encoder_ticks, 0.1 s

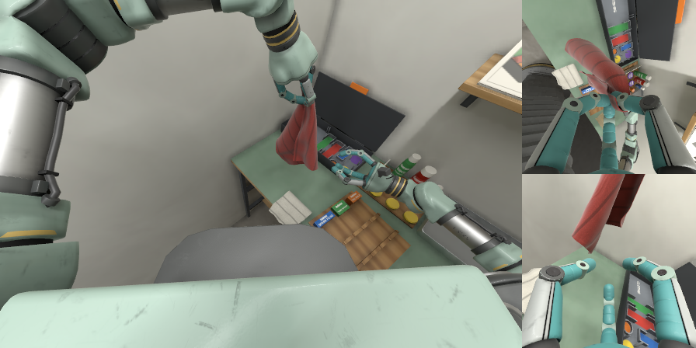R joints -13 60 -8 107 158 -36 3, 444 -287 1009, 63 77 -12, 77 -64 -5, 46, tips 0 -31 147, 27 16 147, -27 15 146. L joints 108 10 -88 93 124 -79 -112, 484 -132 1229, 16 -44 -88, 73 -55 40, 0, tips 0 10 144, 3 -4 142, -7 -4 143. Torso joints 469. Base. Head -3 56. Camera 96 -7 1492, 55 -3 -83, -5 -100 0
1905,2730,1956,3266,3848,1636,2085,46,0,-31,147,27,16,147,-27,15,146,3279,2156,1050,3104,3454,1145,772,0,0,10,144,3,-4,142,-7,-4,143,469,0,0,2048,2013,2686

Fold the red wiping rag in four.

2002,2663,1941,3182,3852,1503,2142,46,0,-30,147,27,16,147,-27,15,146,3279,2156,1051,3103,3455,1145,772,19,0,-11,130,-18,11,121,18,10,122,468,0,0,2048,2014,2686
